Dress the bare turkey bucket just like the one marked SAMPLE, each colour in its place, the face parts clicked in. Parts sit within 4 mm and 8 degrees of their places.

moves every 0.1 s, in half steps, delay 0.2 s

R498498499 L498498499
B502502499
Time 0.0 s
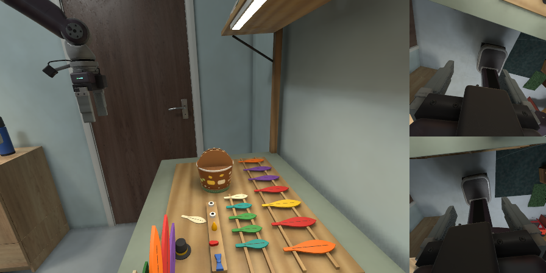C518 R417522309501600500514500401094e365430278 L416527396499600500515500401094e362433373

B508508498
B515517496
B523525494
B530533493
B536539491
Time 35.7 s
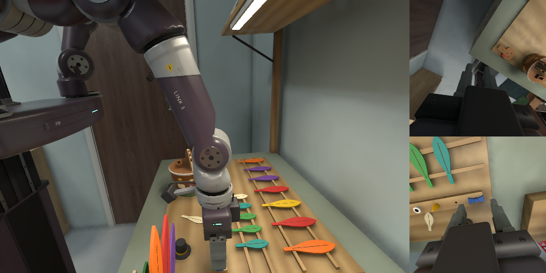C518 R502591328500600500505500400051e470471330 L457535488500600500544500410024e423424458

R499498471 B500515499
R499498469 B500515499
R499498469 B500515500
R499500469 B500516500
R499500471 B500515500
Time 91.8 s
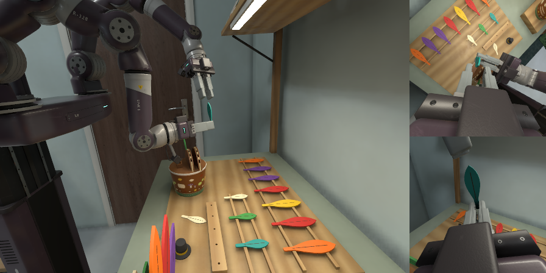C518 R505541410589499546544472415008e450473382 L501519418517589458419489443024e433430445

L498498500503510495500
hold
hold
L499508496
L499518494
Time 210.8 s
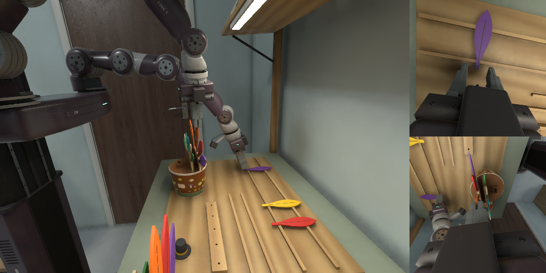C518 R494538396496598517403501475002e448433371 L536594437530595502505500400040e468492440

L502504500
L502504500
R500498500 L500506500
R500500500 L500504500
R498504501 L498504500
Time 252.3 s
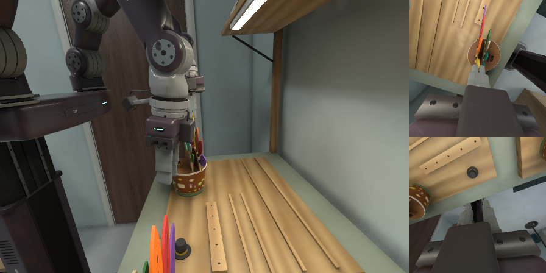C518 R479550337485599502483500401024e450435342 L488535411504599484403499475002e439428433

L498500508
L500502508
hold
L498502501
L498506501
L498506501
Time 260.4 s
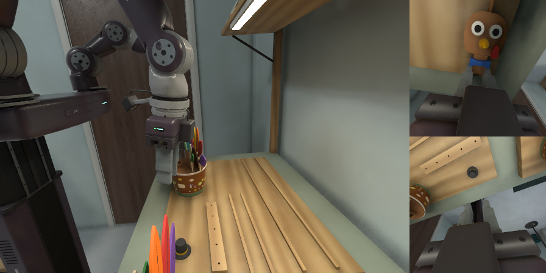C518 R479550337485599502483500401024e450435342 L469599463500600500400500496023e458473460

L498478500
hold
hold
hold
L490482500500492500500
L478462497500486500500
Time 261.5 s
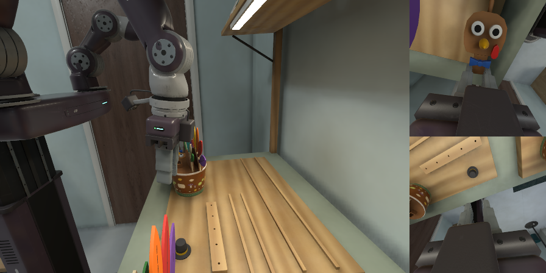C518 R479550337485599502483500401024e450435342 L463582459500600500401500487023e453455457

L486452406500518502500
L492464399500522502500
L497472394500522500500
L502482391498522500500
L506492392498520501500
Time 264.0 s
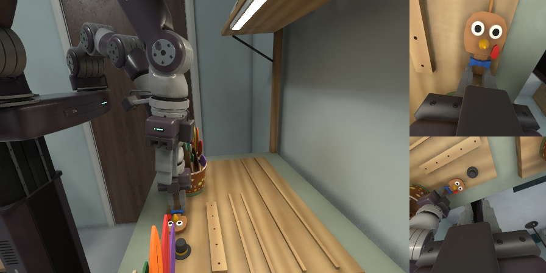C518 R479550337485599503483500401024e450435343 L474600379500600500400500499023e447482399

L498502501
L498498501
hold
hold
hold
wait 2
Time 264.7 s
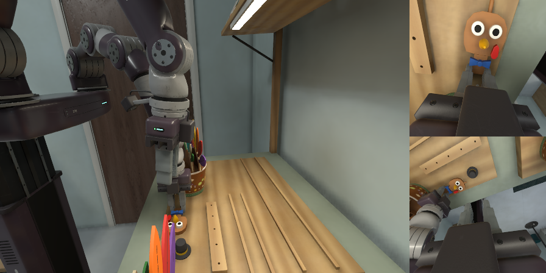C518 R479550337485599503483500401024e450435342 L474601379500600500400500499023e447482399

L500498502500498500522
hold
L498498501500500500500
L498498501
R497500503502506499540 L498486501
R497504503505518497540 L498464501500502502500
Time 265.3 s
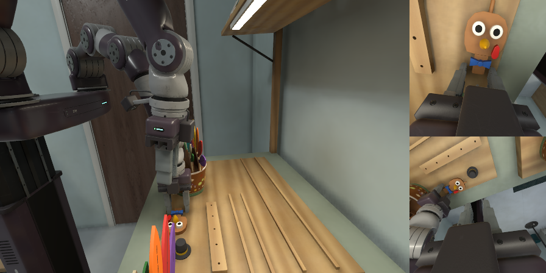C518 R479550337485599503483500401024e450435343 L474601379500600500400500499045e447482399

R496514507511532497540 L486440507497506503540
R495528513517546498524 L469420519496510509540
R494540517521554499500 L460410536495510511540
R493550521522556501500 L462410553497506512516
R492554523524556504500 L467412566498500510500
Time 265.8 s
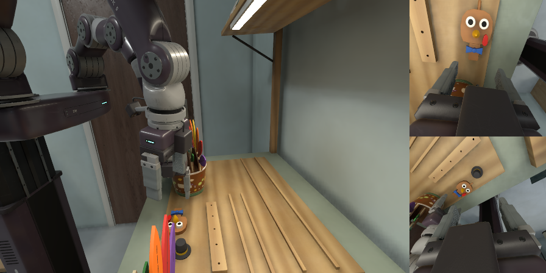C518 R479555339489598516457510410084e451437339 L470587381496600498400496504087e447470401

R492558525527556507500 L472414571498494508500
R492560525528556511500 L476416574498492508500
R492562525529554515500 L477418577498490508500
R492564525530552520500 L481420580496486507500
R491564527530548522500 L482422582497484505500
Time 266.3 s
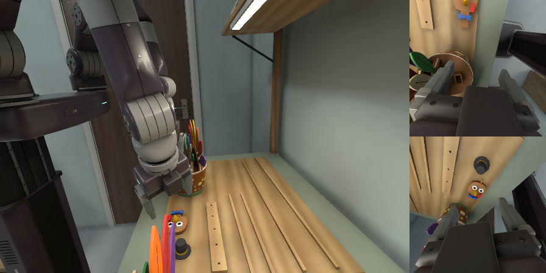C518 R477571344496591542417521448084e455452330 L463564398490599494401490501094e443446414

R492564531531546526500 L483426584499482506500
R492562533532542530500 L487428587499480506500
R494554534526534527500 L488430590497476505500
R494542534516520518500 L490434592497474505500
R496526526508510510500 L491442597497472505500
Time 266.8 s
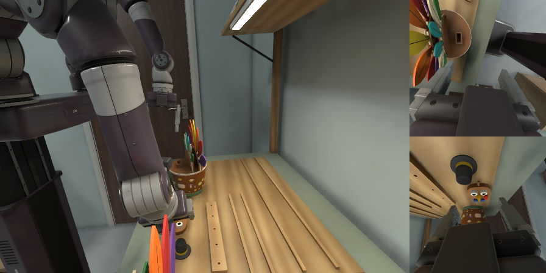C518 R475588352498575566401506490084e459476322 L459544420487598487402485485094e435428433

R497510514503504503500 L496450602495468505500
L501466605494466507500
L507486607493468504500
L514520594491472504500
L519558573491482502500
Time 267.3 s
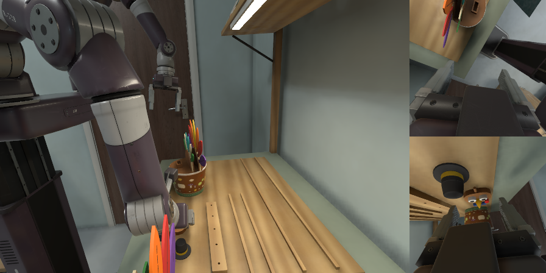C518 R475593356498571571400500497084e460485322 L458531446488597477411480459094e426419451

L520576546493494502500
L516566520494500501500
L507544506496502499500
L500520500
L498504500
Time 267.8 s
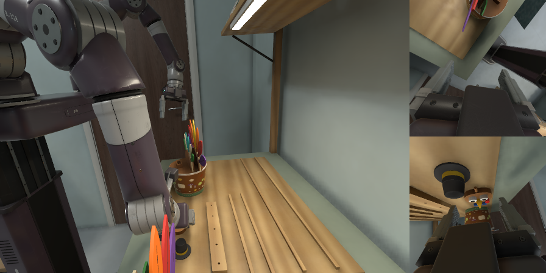C518 R475593356498571570400500497084e460485322 L463545459489594467416473453094e436430465

hold
hold
R498508508
R496518516500502500500
R495520521
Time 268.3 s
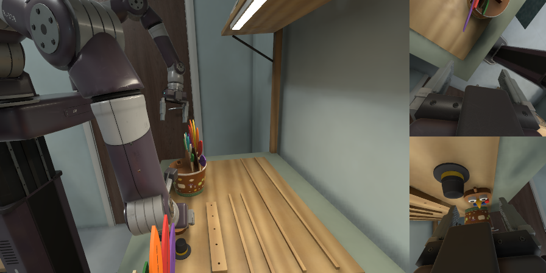C518 R475593356498571571400500497084e460485322 L463547459489594468416474453094e438432465

R497518522
R498514516
R498508508500500500460
R497502503500500500460
R498498501500500500460
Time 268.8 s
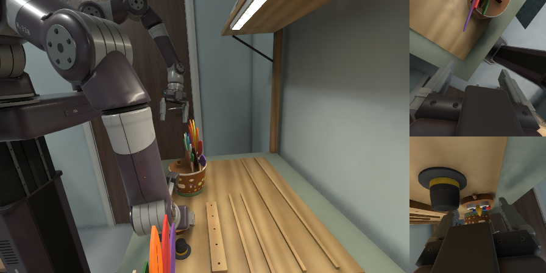C518 R474598361499571571400500498084e460490325 L463547459489594468416474453094e438432465

R498498500500500500490
R498498500500500500490
R498498500500500500490e491504502
Re477508509 Le502500500
Re470510511
Re470512511 Le500500500
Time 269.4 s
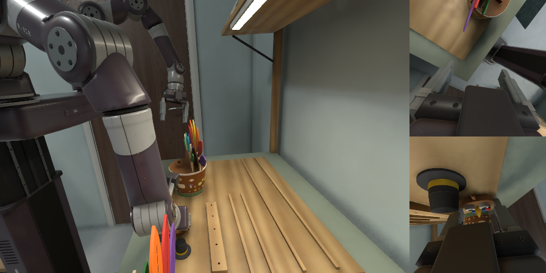C518 R474599361498571571400499498063e460490326 L463547459489594468416474453094e438432465

Re470512513
Re468514513
Re466516512
R498490501
R498472501e486482505 Le498500500
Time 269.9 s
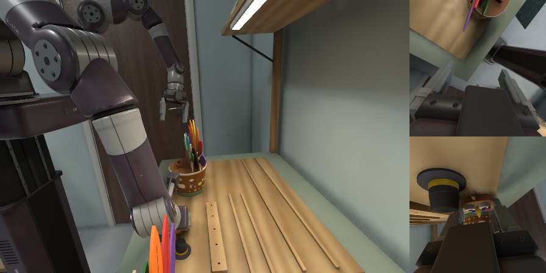C518 R474599361498571571400500498063e452493329 L463547459489594468416474453094e438432465

R498466501488500497500
R498474501466500494500
R494478507451498490500
R489472510446496487500
R487466509453494489500
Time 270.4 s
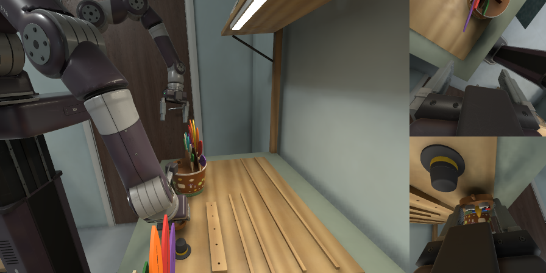C518 R475593361501578562400502499063e447485334 L463547459489594468416474453094e438432465

R488468507471492493500
R490476506484494496500
R493480504491494496500
R492480506493494496500
R492480508495494497500
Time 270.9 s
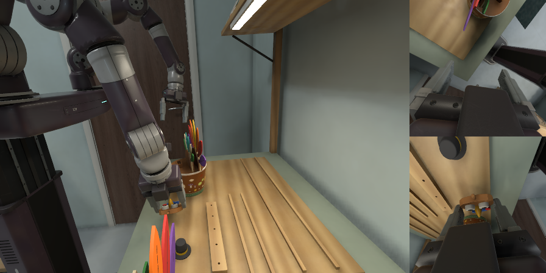C518 R472586363507595532401510492063e442467347 L463547459489594468416474453094e438432465

R492480508495494497500
R490478506495494497500
R490478506497494497500
R490480506496494499500
R492480506496494499500
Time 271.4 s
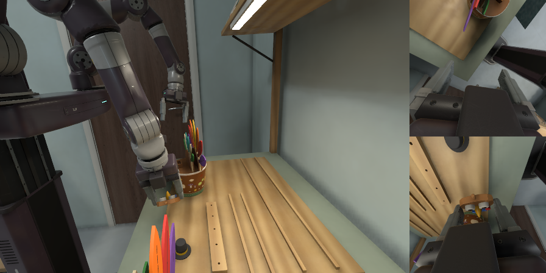C518 R471581365509596526402513486063e439461351 L463547459489594468416474453094e438432465

R492478506497494497500
R490478508497494497500
R490478508495494497500
R492480506495494497500
R490480506497492497500
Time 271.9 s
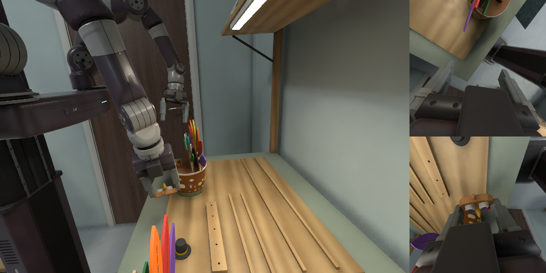C518 R469575367509597523403514480063e436455353 L463547459489594468416474453094e438432465

R490478508497492497500
R490478508497494497500
R486464513493488496500
R476438523488478491500
R466418531484470488500
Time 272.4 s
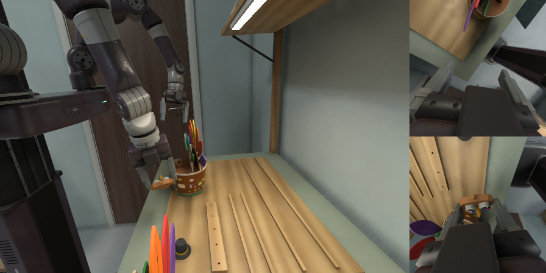C518 R467570369511597520405516474063e433450355 L463547459489594468416474453094e438432465

R463410534485464486500
R463416534487462486500
R468430531490462489500
R472442530493458488500
R473446533494452484500
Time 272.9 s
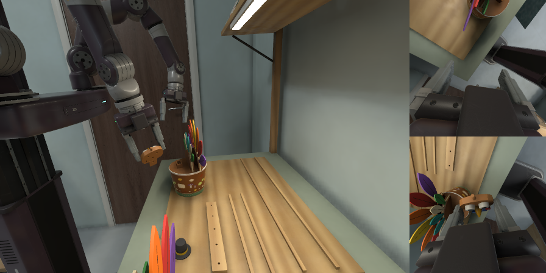C518 R459549377519597511419522446063e422429362 L463547459489594468416474453094e438432465

R481460528496456485500
R489484518496468491500
R497498512498478493500
R502502509498482493500
R502502507498482491500
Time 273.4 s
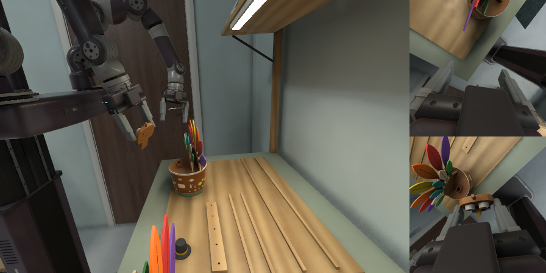C518 R454538385526595514447526420063e413420363 L463547459489594468416474453094e438432465

R501502506499482494500
R500502510500482492500e496508501
R514522520497470485500e535514525 Le502500500
R536546531490456475500
R557556545481450469500
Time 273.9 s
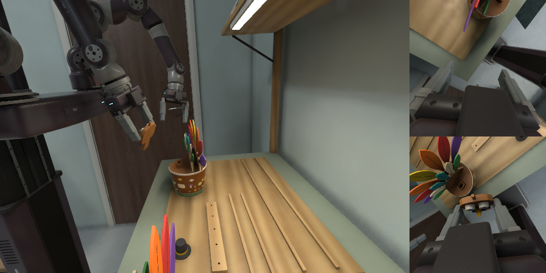C518 R455539387530594516463527411063e412422363 L463547459489594468416474453094e438432465

R567552553478452466500
R567532564474454463500
R561512570472456464500
R539510551478468472500
R517520525485482484500
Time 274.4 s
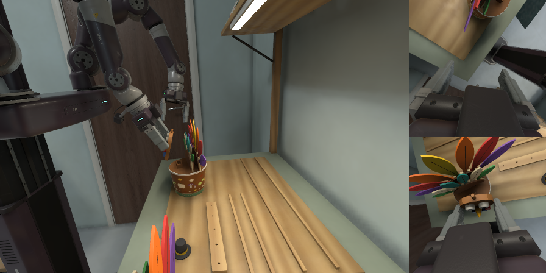C518 R470552400547587517509514401063e428434380 L464547459489594468416474453094e438432465

R505518505494492492500
R500506498
hold
hold
hold
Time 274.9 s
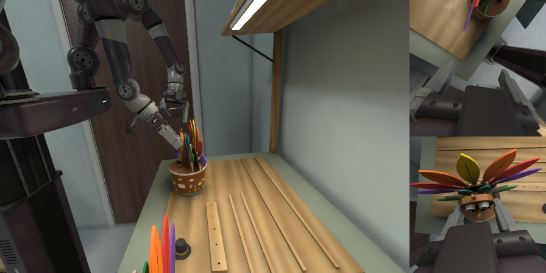C518 R476555408556582515525500403063e431441388 L463547459489594468416474453094e438432465

hold
hold
R497498497
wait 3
R496502499
R494506501498500501500
R494508501497500503500
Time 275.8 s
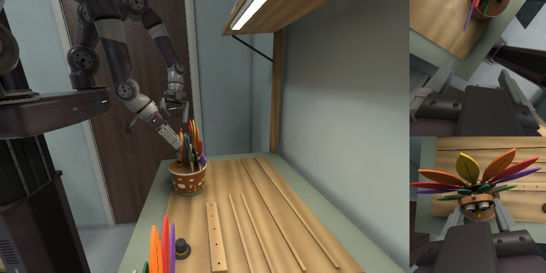C518 R475555407556582515525500403063e431440388 L463547459489594468416474453094e438432465

R496506501
R498504500
R499504498
hold
R499502498
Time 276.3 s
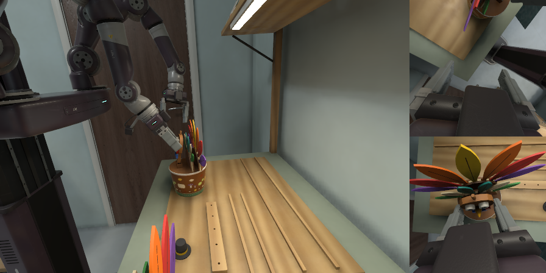C518 R475557408554583514525499403063e431442389 L463547459489594468416474453094e438432465

R499502498500500498500
R495502497502500492500
R493502496503500488500
R491502496503500488500
R491502496503500488500
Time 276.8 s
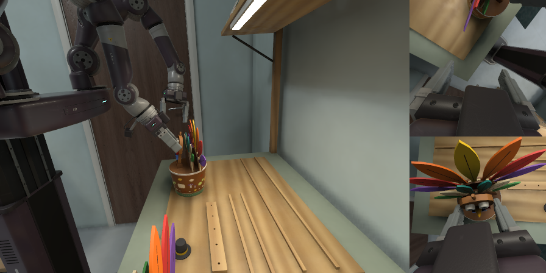C518 R474558408557581514525499403063e431443390 L463547459489594468416474453094e438432465

R491504496503500488500
R493506496503500488500
R493506496502500490500
R495506497502500492500
R497508497
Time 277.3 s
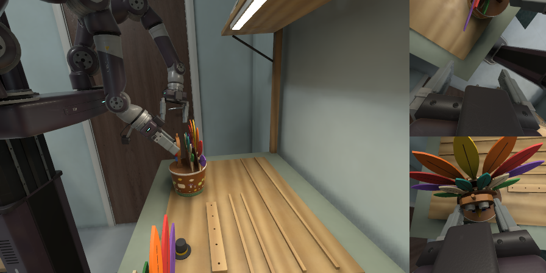C518 R473560407566574517525499403063e429448392 L463547459489594468416474453094e438432465

R497510497500500498500
R499506498
hold
hold
R499500498500500500515
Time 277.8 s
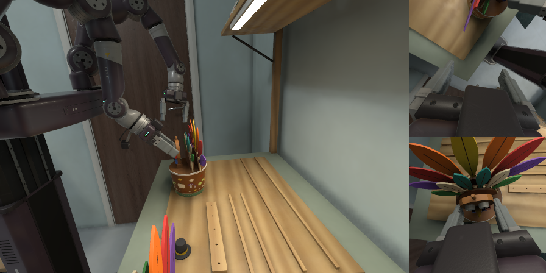C518 R472562407568572517525499403063e429451394 L463547459489594468416474453094e438432465

hold
hold
hold
R495488497
R489464495
R483450486499498504500
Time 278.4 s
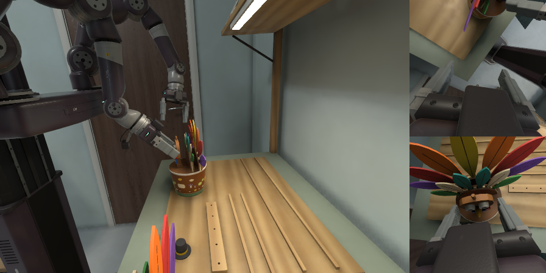C518 R472562407567572517525499403078e429452394 L463547459489594468416474453094e438432465

R476452463498494516500
R474476436496496526500
R483512411495502530500
R493540402492510531467
R502554400493516529500
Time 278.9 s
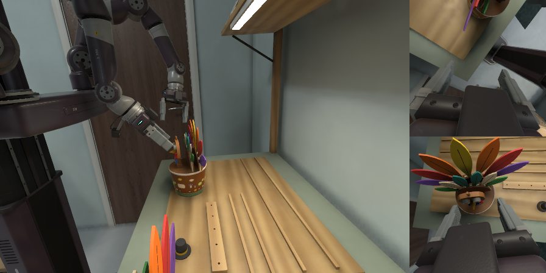C518 R468553400559578518528501404078e427439385 L463547459489594468416474453094e438432465

R512558402493518527500
R519556406495520528500
R523554407497522528500
R527552408498524526500
R531552409496524526500
